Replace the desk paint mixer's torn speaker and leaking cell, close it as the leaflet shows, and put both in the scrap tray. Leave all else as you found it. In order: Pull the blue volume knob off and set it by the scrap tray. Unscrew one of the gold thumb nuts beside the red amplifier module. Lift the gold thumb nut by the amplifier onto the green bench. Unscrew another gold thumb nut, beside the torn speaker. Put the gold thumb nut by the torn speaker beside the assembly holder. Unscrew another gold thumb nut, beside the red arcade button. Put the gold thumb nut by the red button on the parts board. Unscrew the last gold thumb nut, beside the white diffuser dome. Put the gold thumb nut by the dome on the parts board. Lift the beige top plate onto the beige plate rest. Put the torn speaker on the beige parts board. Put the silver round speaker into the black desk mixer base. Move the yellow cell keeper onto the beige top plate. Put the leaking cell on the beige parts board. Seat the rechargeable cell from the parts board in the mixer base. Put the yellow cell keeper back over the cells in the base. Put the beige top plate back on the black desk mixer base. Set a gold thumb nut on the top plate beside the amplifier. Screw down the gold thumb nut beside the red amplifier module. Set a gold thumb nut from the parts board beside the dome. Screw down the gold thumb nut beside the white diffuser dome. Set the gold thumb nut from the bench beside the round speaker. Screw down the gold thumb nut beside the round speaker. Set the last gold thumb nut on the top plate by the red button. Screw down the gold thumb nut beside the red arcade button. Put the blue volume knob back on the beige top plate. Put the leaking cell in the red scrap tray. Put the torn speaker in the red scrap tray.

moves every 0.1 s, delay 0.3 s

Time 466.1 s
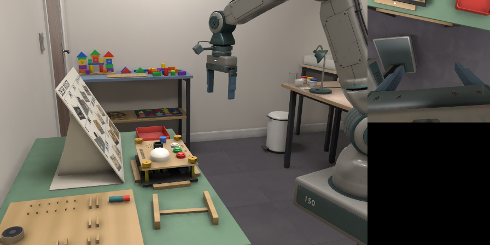C517 R532561529501600499450501587110e587476467

hold
B503500494
B511500480
B522499460
R499500500 B531498444
R500500501 B535498437
B534498441
B529499451
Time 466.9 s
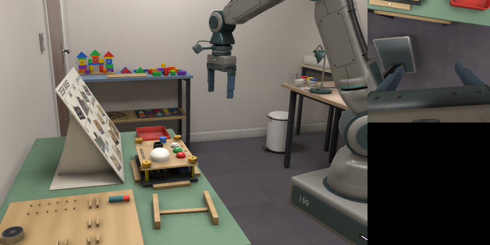C517 R532561534500600499457501590110e584476467

B520499467
R500500500 B508500486
R500500499
hold
hold
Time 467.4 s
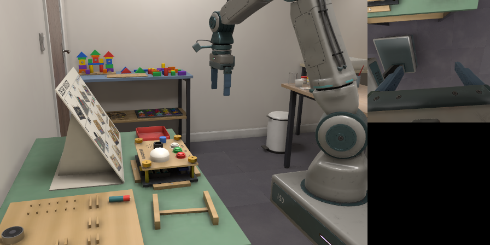C517 R533561544500600499473501596110e572476470

hold
hold
R498500498500500500460
R489501491500500500460
R479503482500500500460
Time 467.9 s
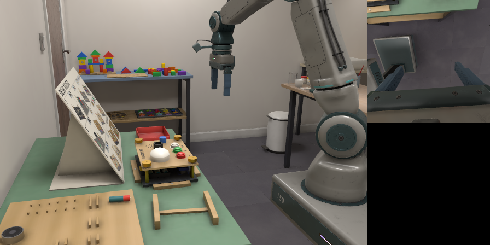C517 R533561544500600499473501596110e572476470

R467507472500500500460
R459510466500501500473
R455512462
R454513461
R454514461500501501500
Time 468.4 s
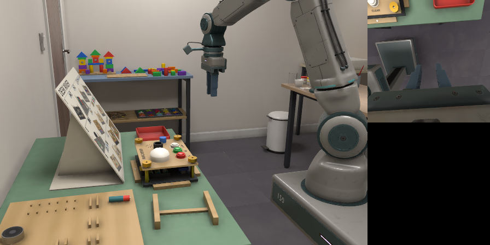C517 R523563535500600499473501596028e570476468

R454515462
R456514463
R459514465
R466512472
R476511480
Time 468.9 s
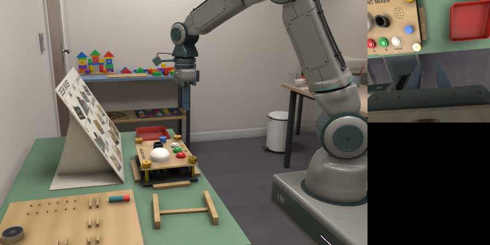C517 R502569517500600500475500597028e563478462

R488506490
R496502497
hold
hold
R499507498
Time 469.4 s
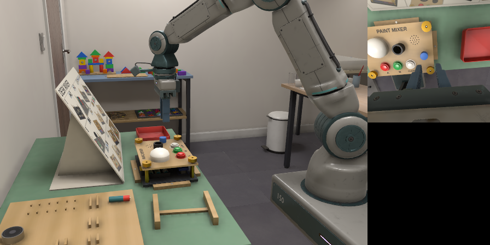C517 R487575504500600500475500597028e554481459

R499515495
R498520494
R498519494
R498518494
R497518494499500500500
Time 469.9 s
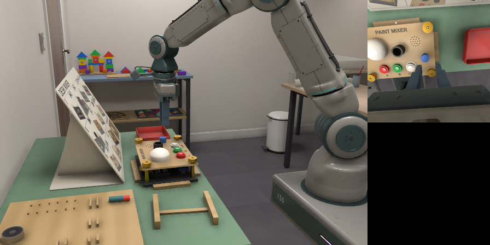C517 R487579503500600500475500597028e553482459

R498520497
R500521500
R501516500
R500510500
hold
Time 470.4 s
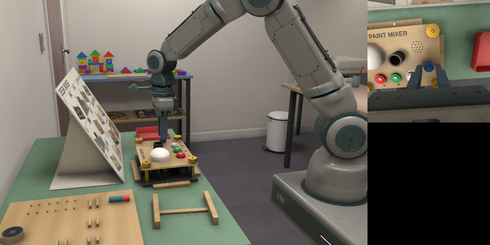C517 R486589501500600499475501597028e549485460

hold
R500501500500500500493
hold
hold
R500501500500500500493
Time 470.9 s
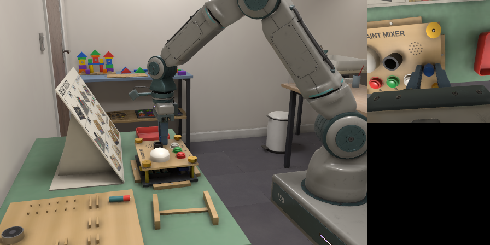C517 R486593501500600499475501597028e547486460

hold
hold
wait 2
R500501500498500499490
R500501500496500499500
R500500500494500499500
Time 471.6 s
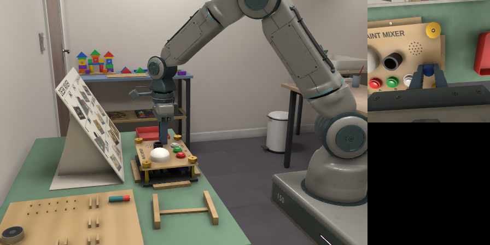C517 R486593501500600499475501597021e547486460

R500500500495500499500
R500499500501500500500
R500497500506500501500
R500497500506500501500
hold
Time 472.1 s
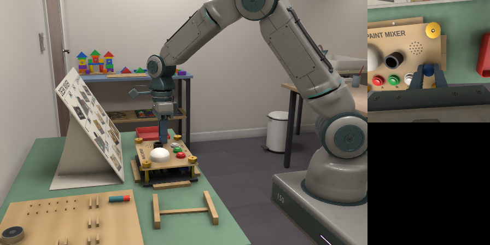C517 R486592501502600493475508597021e546487462

hold
R500490500
R501482502500502500500
R503481513500513500500
R506490527500525500500e496503502
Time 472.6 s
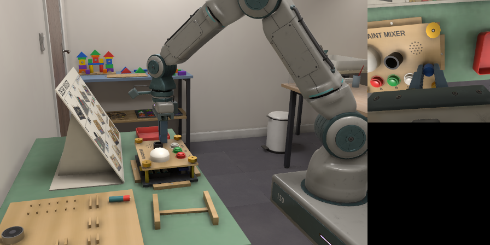C517 R486591501501600499475501597021e547486460

R509508542500537500500
R511526549500543500500
R511537546500543500500
R509538535500537500500
R505533519501524500500
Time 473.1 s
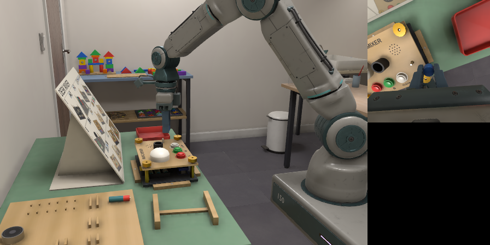C517 R488588513501600499515501599021e547486461

R502527508501511500500
R500518501
R500510499
hold
R500501500500500500512
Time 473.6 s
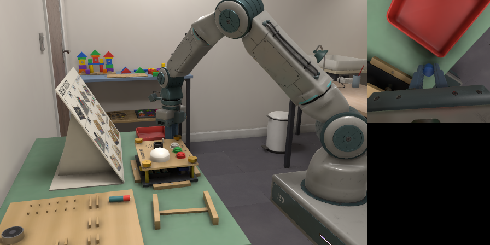C517 R491604526501600499557500582021e536496468

R500500500
hold
hold
hold
hold
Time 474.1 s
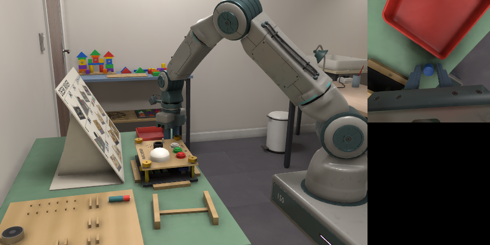C517 R491607526501600499558500582033e535497469

R500487500
R500475500500502500500
R501471500500511500500
R501476499500523500500
R500480497500538500500
R501483494500549500500e496500481
R502486492500554500500e494501478
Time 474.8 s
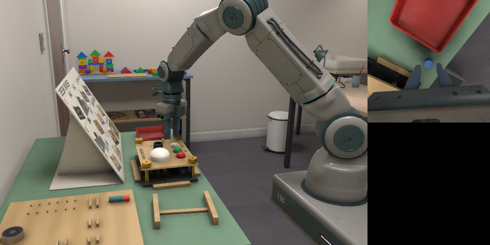C517 R491598526501600499566500575033e538494467

R503487490500554500500e495501478
R504488488500554500500
R504490487500555500500
R504492486500555500500
R504493485500555500500
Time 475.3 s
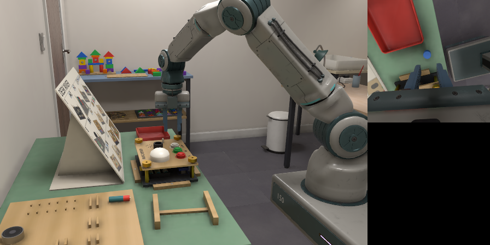C517 R492590522500600500600500497033e537494457

R505495484500555500500e493507474
R505497484499554500500
R505499483500554500500
R505501484500554499500
R504505486500554499500
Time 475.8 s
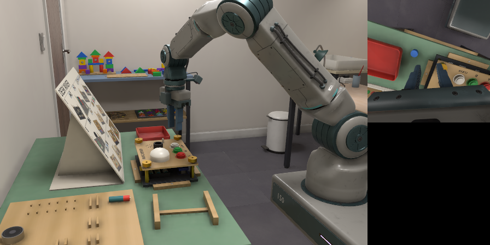C517 R495586515500600500552499415033e535495445

R503509489500554500506e486520478
R502509493500554500500e484523482
R501508497500552500500e484523487
R500508500500545500500e486521492
R500509501500536500500
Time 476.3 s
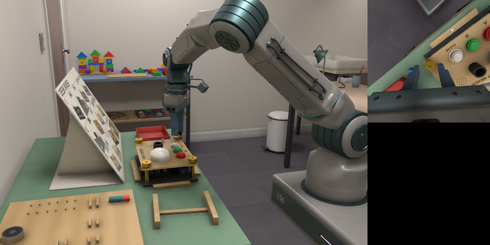C517 R497588508501600499459500409039e530502432

R500506500500521500500
R500502500
hold
hold
R500500500500500500492
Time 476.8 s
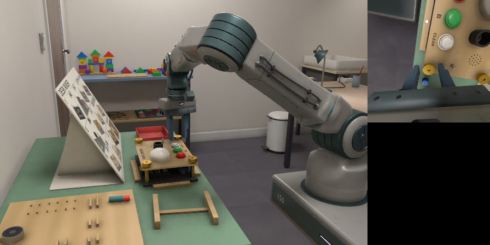C517 R497591507501600499413500450039e524511427

R500500501500500500461
hold
hold
hold
hold
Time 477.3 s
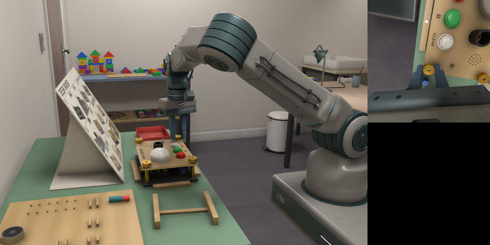C517 R497591507501600499413500450023e524511427

hold
R500500501500475500500
R500500501501450500500
R500500501500438500500e514478511
R499500501500438500500
R499500501500438500500
R499500500500438500500
R499500500500438500500
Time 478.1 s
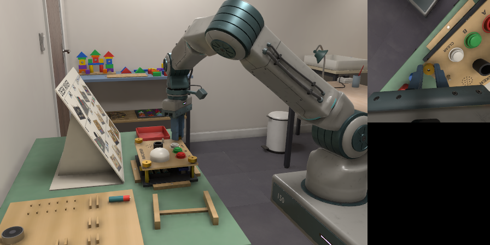C517 R497591507501600500453500412023e528505430

R499500500500438500500
R499500500500438500500e516483518
R500500500499438500500
R500500500499438500500
R500500500500438500500
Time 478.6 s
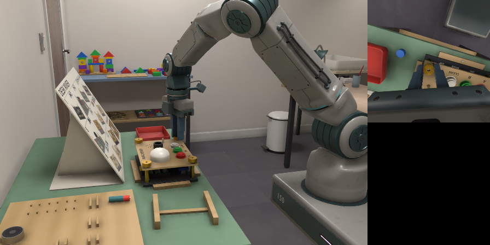C517 R497591508501600500567500426023e536494439

R500500500500438500500e513490517
R500500500500438500500
R500500500500438500500
R501500500500438499500
R501500500500438499500
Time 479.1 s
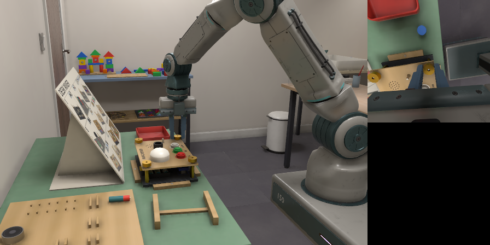C517 R497591508500600500596500528023e544487449

R501500500500438499500
R501500500500438499500
R501500500500438500500
R501500501500438500500e507498511
R501500501501438500500
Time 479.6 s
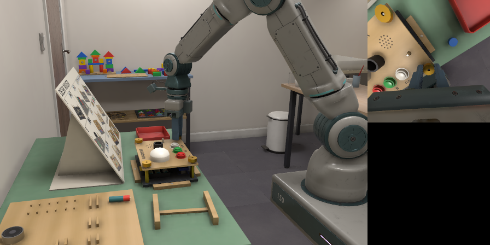C517 R497591507500600500517500599023e550483458

R501500501501438500500
R501500501501438500500
R501500501501438500500
R501500501501438500500
R500500502501438500500
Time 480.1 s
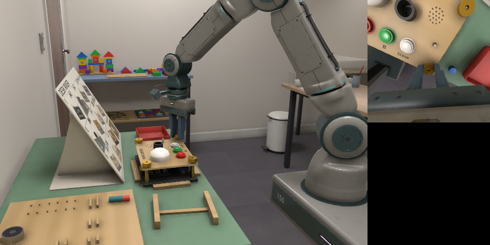C517 R497591507500600499419501559023e555482464

R500500502501442500500
R500500502501462500500
hold
hold
hold
